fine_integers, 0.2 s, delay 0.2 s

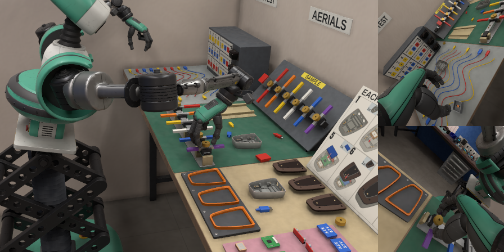R 466 -288 74, 0 0 -100, -100 -6 0, 34, tips 15 23 124, 24 71 125, 7 71 125, -10 40 66, -21 39 59. L 399 500 173, 0 1 -100, -90 43 0, 50, tips 15 -14 125, 24 -79 125, 7 -80 125, -10 -40 66, -21 -39 59. Base. Camera 64 -1384 670, 27 86 -42, 96 -28 4
46584,-28845,7450,-22840,21560,92,3354,1476,2270,12431,2411,7142,12540,665,7106,12473,-986,4040,6581,-2135,3866,5932,39856,49962,17296,-16758,26534,88,5021,1507,-1430,12457,2357,-7927,12522,652,-7974,12539,-965,-4025,6575,-2147,-3888,5948,0,0,0

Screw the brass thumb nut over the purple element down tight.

46598,-28874,7368,-22576,21883,61,1821,1476,3270,12431,2411,6142,12540,665,6206,12573,-992,4003,6515,-2072,3880,5887,39857,49951,17291,-16762,26538,89,4988,1512,-1376,12464,2353,-7923,12524,656,-7969,12543,-968,-4020,6569,-2128,-3886,5955,6,1,4
